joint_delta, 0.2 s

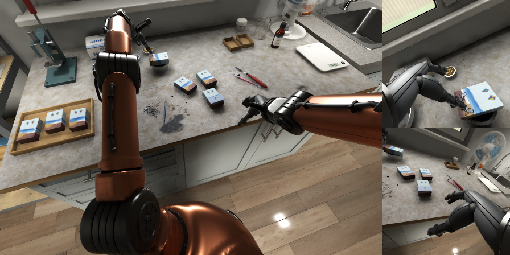R joints -40 24 -18 122 -55 -1 78, 452 51 118, -4 45 -89, 100 9 0, 75, tips 13 -4 104, 20 83 105, 5 83 105, -9 33 56. L joints 23 55 -36 37 37 39 7, 647 573 107, 37 -27 -89, -60 -80 0, 81, tips 13 7 104, 20 -87 105, 6 -86 106, -9 -34 55. Torso joints 90. Camera 44 33 568, 51 26 -82, 46 -89 0

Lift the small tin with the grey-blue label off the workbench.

R675474625530373372615501t500499500i500500500m500500500r500500500 L531516484482527451597500t500500500i500500500m500500500r500500500
